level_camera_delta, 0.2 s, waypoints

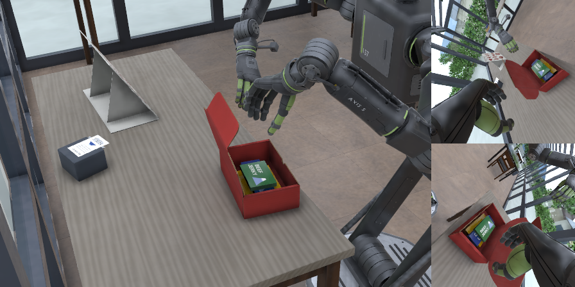R 39 758 1417, -34 92 -17, 34 -4 -94, 44, tips 15 17 125, 21 76 126, 4 76 125, -12 77 122, -28 79 109. L 74 586 996, -37 93 -7, 30 5 -95, 44, tips 15 -17 125, 21 -76 125, 4 -76 125, -12 -77 122, -27 -79 109. Base. Camera 975, -4 54 84, 100 7 0

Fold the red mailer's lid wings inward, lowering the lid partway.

R473493511497473505501t500500500i500500500m500500500r500500500l500500500 L488520508501527506500t500499500i500499500m500500500r500500500l500500500 B500500500
